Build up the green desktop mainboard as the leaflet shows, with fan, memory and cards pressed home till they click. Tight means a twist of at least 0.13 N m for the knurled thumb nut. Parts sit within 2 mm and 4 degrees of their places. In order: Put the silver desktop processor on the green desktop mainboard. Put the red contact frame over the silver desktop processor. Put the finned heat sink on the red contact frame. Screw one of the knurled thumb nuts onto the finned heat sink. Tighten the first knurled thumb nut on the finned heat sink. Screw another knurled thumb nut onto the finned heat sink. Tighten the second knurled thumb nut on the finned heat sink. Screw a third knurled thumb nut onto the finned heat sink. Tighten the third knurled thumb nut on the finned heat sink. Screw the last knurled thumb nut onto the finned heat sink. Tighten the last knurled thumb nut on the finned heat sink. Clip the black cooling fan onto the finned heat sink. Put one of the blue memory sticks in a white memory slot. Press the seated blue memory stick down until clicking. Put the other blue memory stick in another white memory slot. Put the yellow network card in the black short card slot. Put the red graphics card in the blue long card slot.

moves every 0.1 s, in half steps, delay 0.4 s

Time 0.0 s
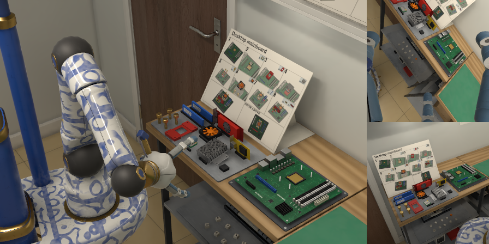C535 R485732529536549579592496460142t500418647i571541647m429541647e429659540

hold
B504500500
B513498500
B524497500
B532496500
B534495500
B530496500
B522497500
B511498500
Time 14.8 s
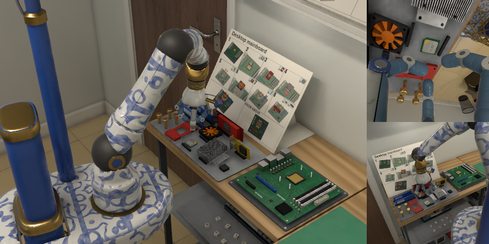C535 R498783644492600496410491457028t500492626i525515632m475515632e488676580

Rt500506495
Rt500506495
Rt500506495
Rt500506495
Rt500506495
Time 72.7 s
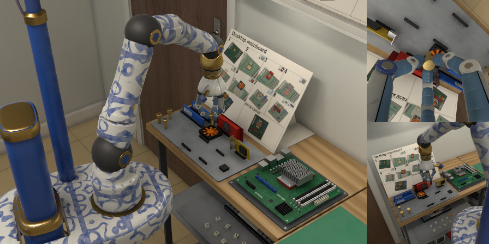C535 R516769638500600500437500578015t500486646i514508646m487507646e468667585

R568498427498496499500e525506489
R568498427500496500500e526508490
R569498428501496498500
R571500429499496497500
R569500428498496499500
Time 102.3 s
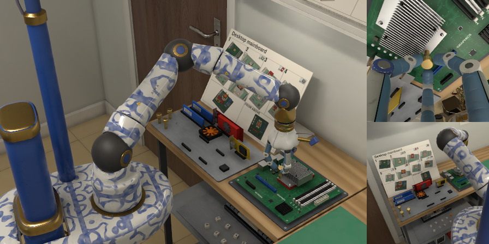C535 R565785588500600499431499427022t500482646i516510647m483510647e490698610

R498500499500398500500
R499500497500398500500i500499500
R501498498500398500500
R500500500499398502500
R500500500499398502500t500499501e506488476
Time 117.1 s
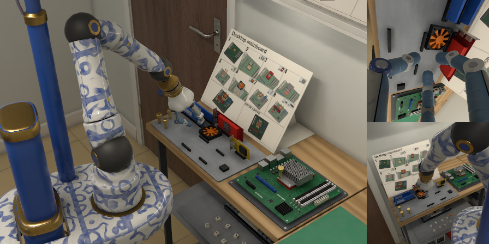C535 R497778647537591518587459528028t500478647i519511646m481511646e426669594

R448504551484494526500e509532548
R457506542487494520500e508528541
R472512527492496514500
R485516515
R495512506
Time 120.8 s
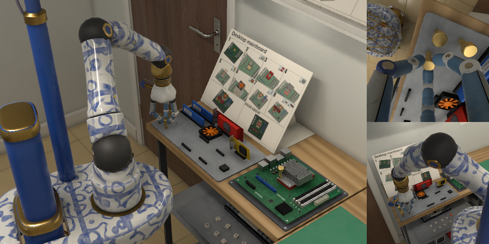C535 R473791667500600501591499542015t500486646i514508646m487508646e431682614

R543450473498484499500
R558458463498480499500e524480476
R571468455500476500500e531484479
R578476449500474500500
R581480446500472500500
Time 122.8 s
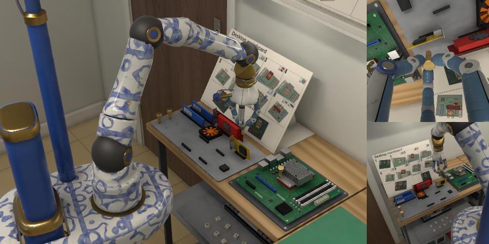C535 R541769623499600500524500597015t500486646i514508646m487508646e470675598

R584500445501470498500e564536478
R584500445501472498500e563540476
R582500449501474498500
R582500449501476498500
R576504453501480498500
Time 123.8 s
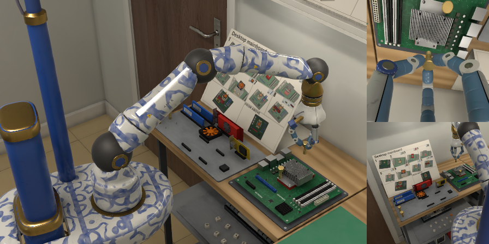C535 R586769594499600499471500596015t500486646i514508646m486508646e506696586

R498528499
R499514502
hold
hold
R499498497
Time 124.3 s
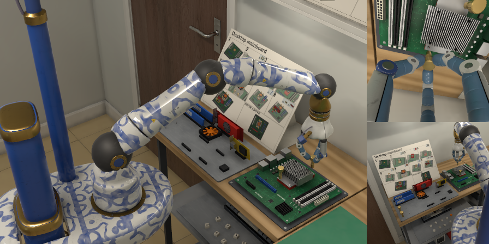C535 R590780591499600500467500595015t500486646i514508646m486508646e510702585

hold
R501504498
R501508498499500497500
R500510500
R500508500
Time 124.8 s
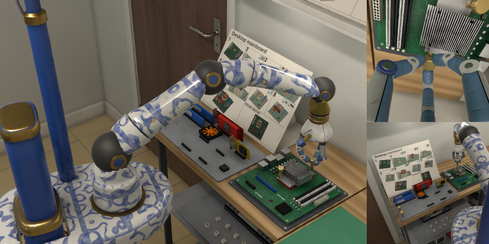C535 R590782591500600500468500595015t500486646i514508646m486508646e510703585

R500508500
R498506499
R498504499
R500504500
hold
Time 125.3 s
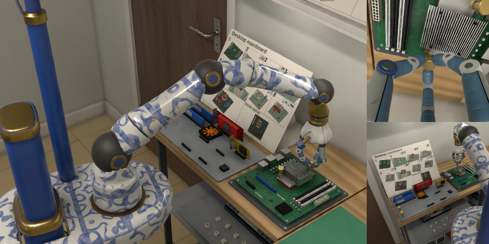C535 R590784591501600499467501595015t500486646i514508646m486508646e510703585

hold
hold
hold
R498498499500512500500t500508496i490494495m510494495
R499498497500528500500t500509496m511494495
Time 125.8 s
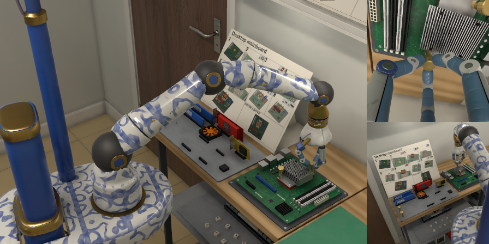C535 R590786591501600499468501595015t500486646i514508646m486508646e510703586

R499498497500558500500
R499498497500588500500i489494495e496510518
R499498497500602500500i489493494m511492494
R499498497501604498500
R499498497501604498500
R499498497500604500500
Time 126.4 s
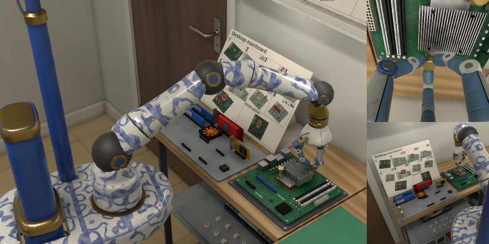C535 R590786591501600499491501600015t500487646i514509646m486509646e510704586

R499498497500604500500e496512518
R499498497501604498500i487495494m509492495
R499498497501604498500
R499498497500604500500
R499498497500604500500e497514516
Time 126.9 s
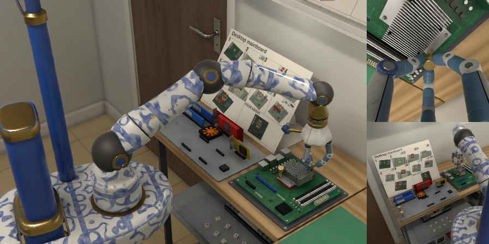C535 R589786591500600499577500564015t500487646i515508646m487509646e509706591

R499498497501604498500
R499498497501604498500
R500498496500604500500
R500496496500604500500i486496493m508492495
R500498496500604500500e498516514
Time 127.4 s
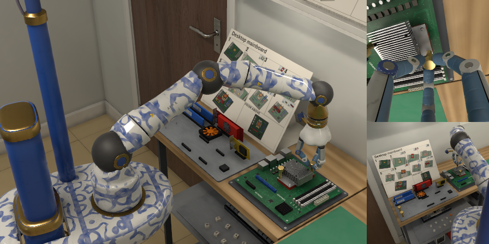C535 R589786592500600500596500472015t500487646i515508646m488509646e509709595

R500498496500604500500
R501496498500604500500
R499496497501604498500
R500496496499604497500i487498494m508493495
R500496496500604500500e500516509
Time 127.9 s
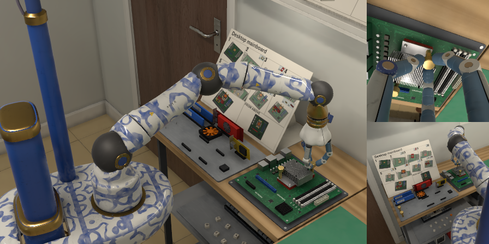C535 R589786592500600500530500404015t500486647i515507646m488508646e508712598

R502496496500604500500
R501496498500604500500
R499496497501596498500t501511494i491495495m511495494
R499496497500560500500
R499496497500522500500
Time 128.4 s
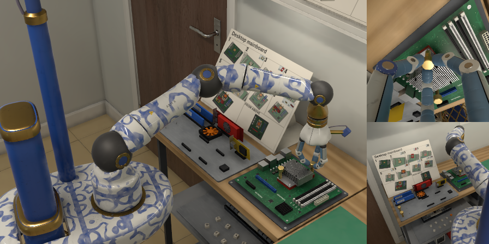C535 R589786592501600500437500422015t500485647i513508645m486506646e508716601

hold
hold
R498494499500494500500t500508497i494495497m509496496
R498492499499484502500t500503499i498498499m503499499
R498492499499448502500t500499500i500501500m499500500e499498497
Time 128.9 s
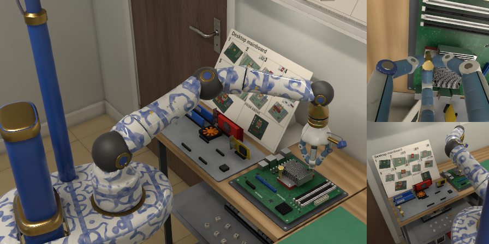C535 R590786592501600500402500478015t500486646i513509645m485507646e508717601

R498494499500410500500i501501500m499501500e498494499
R498496499500392500500t500499499i502501499m499501499
R498500499499388502500t500499499i503501499m499502499
R498502499499390502500t500499499i502501500m499501500
R498500499500392500500i500500501
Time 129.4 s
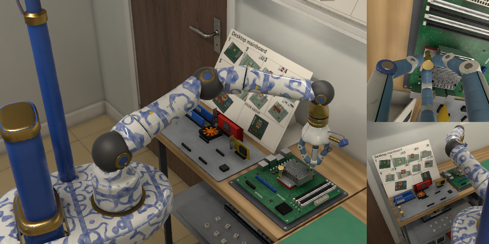C535 R590785592500600499408500461017t500484647i513509646m484507647e509717601

R498498499500390500500e498488495
R500498500500390500500i499499500
R501500498499390502500
R501500498499390502500
R501500498500390500500e501490492
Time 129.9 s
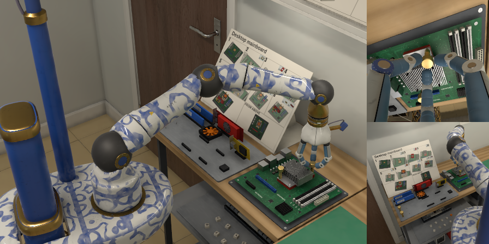C535 R589785592500600499486499401022t500481646i516511645m483508646e508713599

R500500500500390500500
R499500502499390502500
R500498500499390502500i499499500
R501498498499390502500
R500500500499390502500i499499499e503494488
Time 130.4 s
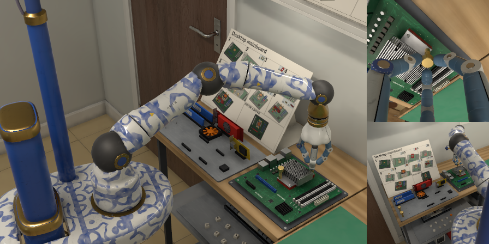C535 R590785591501600499579499438021t500481646i515510645m483508646e509710596

R500500500500390500500
R500500500500390500500i498498499
R500498500499390502500
R500498500499392502500e504494486
R499500502499392502500i499497499
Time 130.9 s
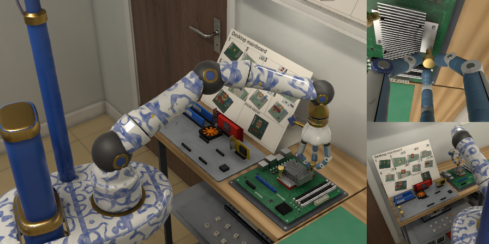C535 R590785591500600499593500537022t500481646i515511646m483508646e509707593

R500500500499390502500
R500500500500390500500i499498499
R500498500500390500500e501492487
R499498502499390502500
R500500500499390502500
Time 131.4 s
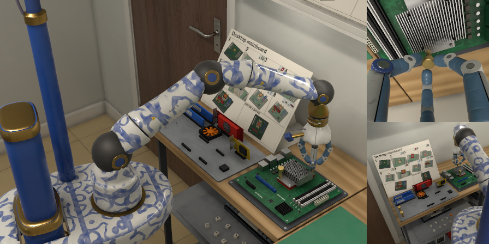C535 R590785592500600499516501599021t500482646i514510645m483508646e510705588

R500500500502390501500
R497500501502398501500i499499500
R499500502500436500500
hold
hold
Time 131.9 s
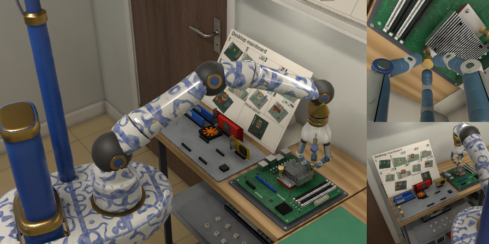C535 R590785592500600499422501563021t500482646i514509645m483508646e511703584

Ri499500500
R501500498500502500500t500502500i503500501m503500500
R501500498500512500500t500504500m505499500e499502508
R501500498501528498500i503500501
R503500499501560498500m502499500
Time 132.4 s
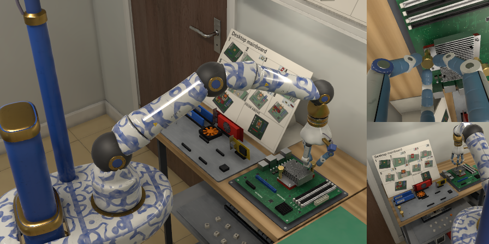C535 R590785592500600499402500519021t500481646i514509645m483508646e511702581

R501500498503592499500t500502499i497498499m503497498
R501500498502606501500t500505497i492496496m507495495
R501500498500608500500t500507496i489494495m511493494
R501500498500610500500t500508496i489495495m511493494e496510523
R499498497500610500500m510492494
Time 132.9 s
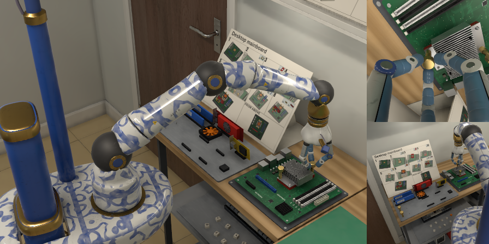C535 R590785592501600500414501551019t500484647i517509646m486509647e511702583

R501498498500608500500m509492494
R501498498500608500500
R501498498502608501500
R501498498503608499500e496510518
R501498498501608498500
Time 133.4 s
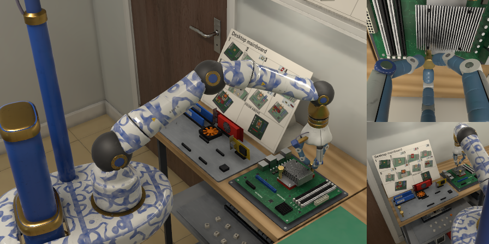C535 R590785592501600500499500600015t500486645i515508645m488508646e510704587

R501496498500608500500
R502496496500608500500i489497495m508492495
R501498498500608500500
R501498498500610500500e497514516
R501496498501610498500
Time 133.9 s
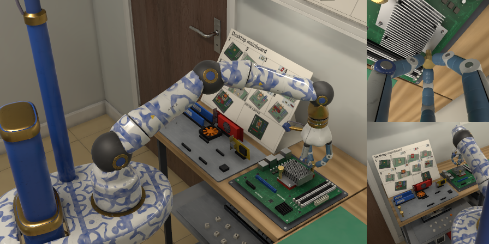C535 R590785591501600500585499553015t500485646i515507646m488508645e509707592

R501496498501608498500
R502496496501608498500
R502498496500608500500
R501498498500608500500e499516513
R501496498501610498500
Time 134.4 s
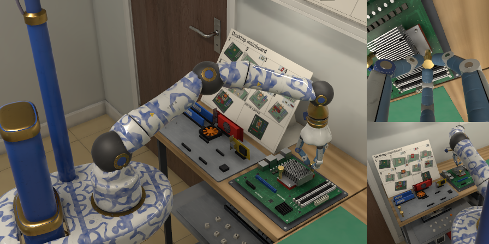C535 R590785592501600500589499454015t500484646i515507645m487506646e509709596

R501496498501610498500
R501496498502608501500
R503496497502608501500t500510495i492497496e501518507
R503496497500608500500
R501496498500610500500
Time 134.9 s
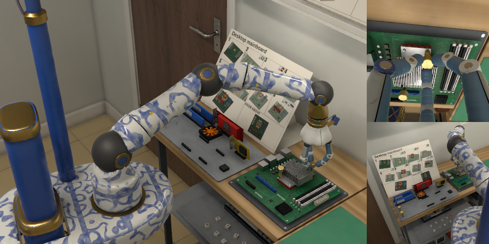C535 R589785592501600500507500400015t500484646i513507645m486505646e508713599

R502496496501610498500t500509496i494495496
R502496496501600498500
R503496497500564500500
hold
Ri493493496m511492493
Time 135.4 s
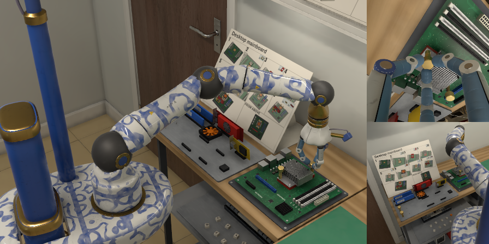C535 R590785592500600500418501443015t500485646i513509645m485506646e509716601

hold
R500500500500500500500
hold
R501498498
hold
Rt500506497i494494497m509493495
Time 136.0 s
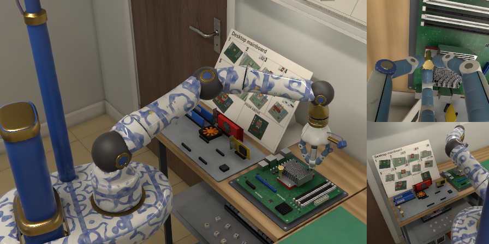C535 R590785592501600500402501478015t500486645i513509645m486507646e509717601

Rt500503499i498497499m504497498
Rt500499500i501500500m499500500
Rt500499500i501501500m499500500
Rt500498500i502501500m499501500
hold
Ri501500500m500500499
Ri499500500
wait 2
R498498499500496500500
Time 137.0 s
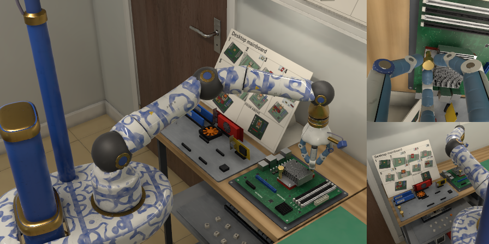C535 R590785592501600500402501478020t500483646i515510646m483509646e509717601

R498498499498484499500
R497498501497448501500
R499498502497410501500
R501500498500394500500
R499500497500392500500e500490496
R499498497499390502500t500499500i501500500m500501500
R498500499499390502500
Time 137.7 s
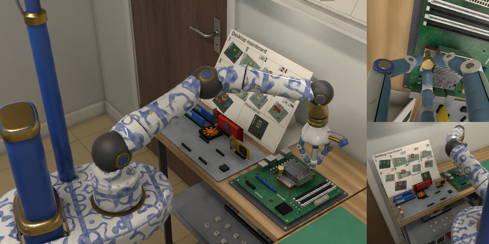C535 R590785592500600499408500460020t500483646i514510646m483508646e508716601

R499500497500390500500
R498498499500390500500i501500500e499488493
R500498500500390500500
R500500500499390502500
R501500498499390502500t500499500
